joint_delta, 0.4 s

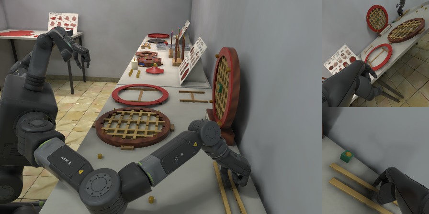R joints 100 70 -61 80 58 -75 37, 639 -548 17, 4 -3 -100, 87 -50 5, 0, tips 15 35 124, 17 57 125, 6 43 70, -10 40 62, -21 39 56. L joints 126 100 -64 99 122 -91 -30, 399 473 154, 13 -11 -99, -76 63 -17, 15, tips 15 -26 124, 15 -69 125, 6 -43 74, -10 -40 66, -22 -39 59. Torso joints 70. Base. Camera 152 -955 547, 43 80 -42, 89 -46 4

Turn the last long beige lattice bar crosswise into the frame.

R591489503519539422449499t501510497i501491497m500500496r500500496l500500497 L501500502500500498501501t500500500i500500500m500500500r500500500l501500499 B500500500
